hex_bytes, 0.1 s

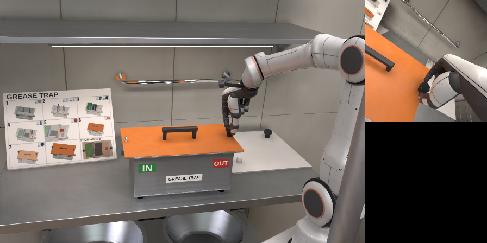R 201 536 1277, 0 100 1, -22 -1 97, 24, tips 20 35 176, 22 96 178, 10 64 99, -14 59 88, -31 57 79. Base. Camera 761, 2 38 92, 100 -5 0

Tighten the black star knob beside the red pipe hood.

800800800800800800DBC7998307FC8627CB7FD800800800800800800800800800800800800
